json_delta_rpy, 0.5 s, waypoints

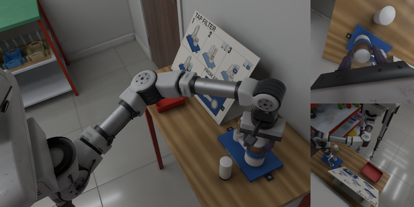R 793 -166 125, 2 0 -100, -64 77 -1, 57. Camera 394 -480 840, 21 66 -72, 89 -44 -14

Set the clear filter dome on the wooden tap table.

{"arm": {"position": {"x": 0.2, "y": 0.2, "z": 0.1}, "rotation": {"roll": -0.5, "pitch": 0.6, "yaw": 49.5}, "grip": 0.43}}
